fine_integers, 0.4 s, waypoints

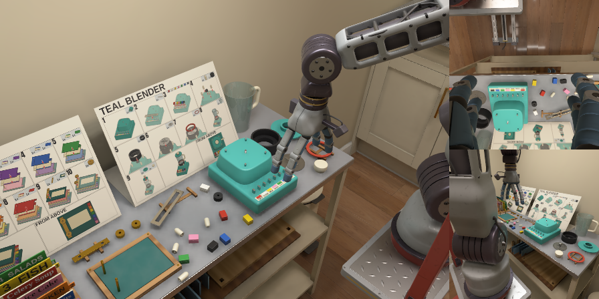R 563 220 281, 0 0 -100, 0 100 0, 126, tips 18 -74 147, 18 74 147, -18 74 147, -18 -74 147. Base. Camera 138 881 924, 56 -54 -63, -68 -73 2
56331,21959,28075,1,31415,0,12610,1842,-7382,14668,1842,7363,14674,-1842,7363,14674,-1842,-7364,14674,0,0,0

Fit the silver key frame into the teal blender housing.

56355,21961,24230,0,31415,0,12610,1842,-7381,14668,1842,7362,14675,-1842,7362,14675,-1842,-7362,14675,-30,1,0
